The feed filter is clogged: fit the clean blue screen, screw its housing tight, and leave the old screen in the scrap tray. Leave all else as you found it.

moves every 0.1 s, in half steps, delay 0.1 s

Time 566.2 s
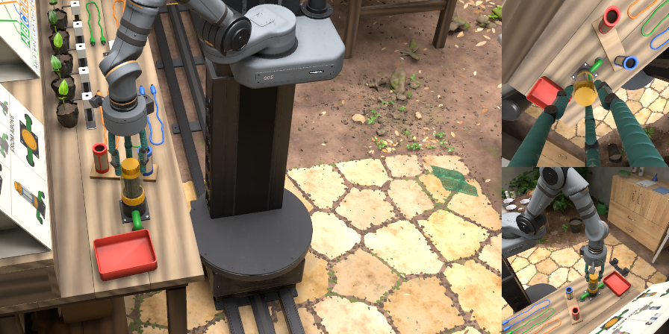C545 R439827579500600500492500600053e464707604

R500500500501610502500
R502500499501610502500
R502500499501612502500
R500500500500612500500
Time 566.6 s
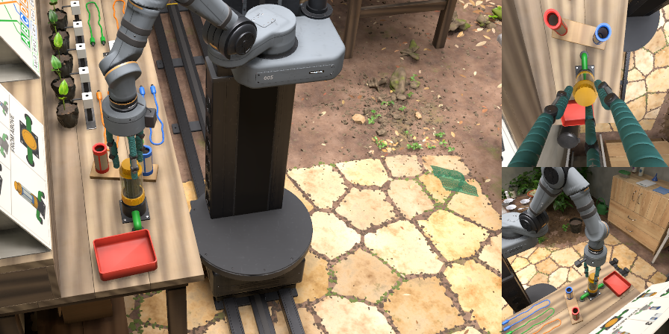C545 R439827579500600500568500573053e465707603

R500500500500610500500
R500500500502610499500
R500500500503610501500
R499500498501610502500
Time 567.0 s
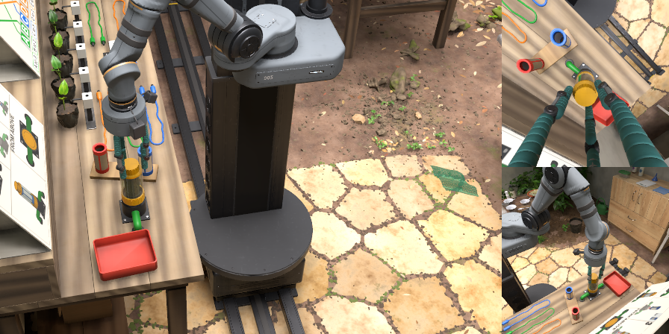C545 R439827580501600500600499499053e466707602

R502500499501610502500
R500500500500612500500
R500500500500612500500
R500500500501610502500
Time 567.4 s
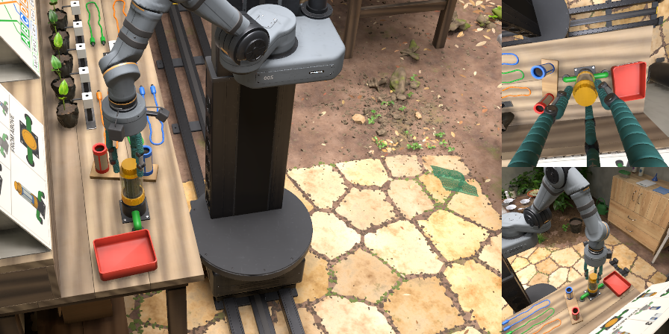C545 R439827579501600500559499419053e469708601

R500500500503610501500
R500500500501610502500
R500500500501610502500
R500500500500612500500
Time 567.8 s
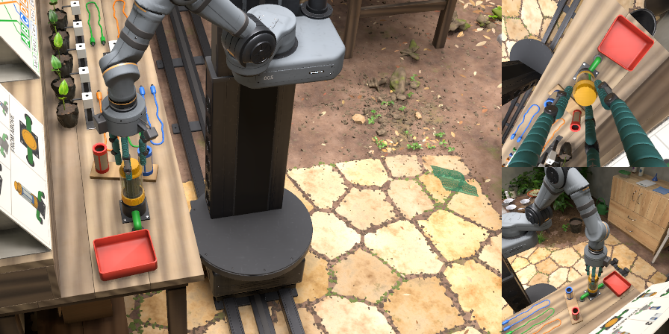C545 R439827579500600500492500400053e470709600

R500500500500612500500
R500500500501610502500
R502500499503610501500
R500498500503610501500
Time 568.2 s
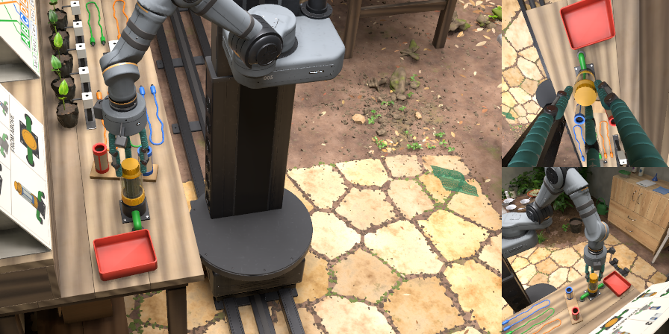C545 R439827579500600500415500447053e473710599

R500500500501610502500
R500500500501610502500
R500500500500610500500
R500500500500612500500
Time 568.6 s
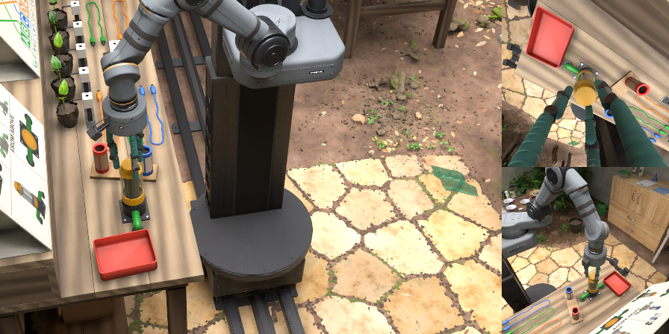C545 R439827579500600499404500526053e475712599

R500500500503610501500
R500502500503602501500
R500504500500588500500
R499502498500558500500
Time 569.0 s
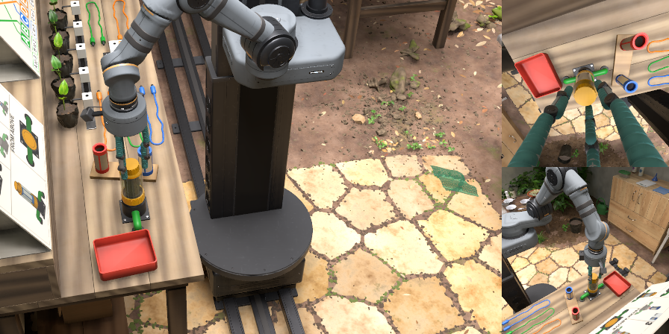C545 R439827579500600500441500581053e476713599

R500500500500524500500
hold
R500500500500500500460
R500500500500500500460
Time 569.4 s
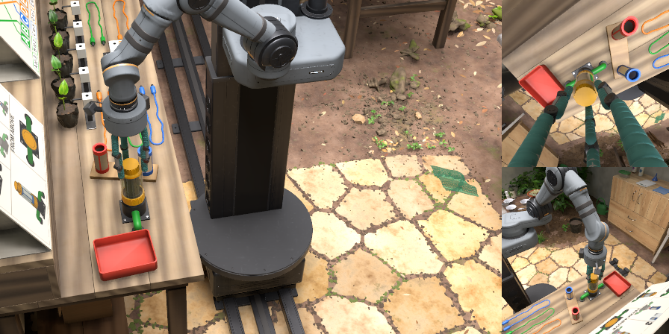C545 R439827579500600500457500590053e476713599

R500500500500500500460
R500500500500500500460
R500500500500500500490
R500500500500500500490
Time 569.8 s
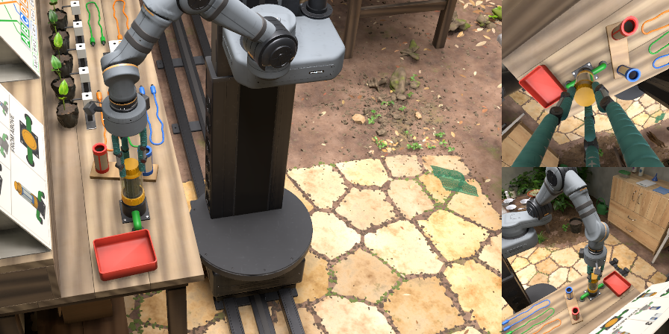C545 R439827579500600500458500591041e476713599

R500500500500500500490
hold
R500500500500498500500
R500500500500476500500
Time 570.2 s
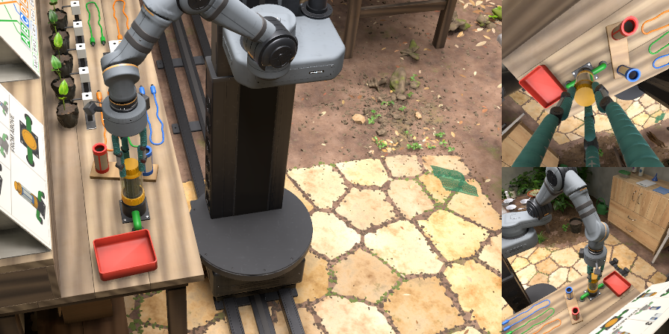C545 R439827579500600500457500590040e476713599

R500500500500444500500
R500500500500416500500
R500500500500398500500
R500500500500390500500
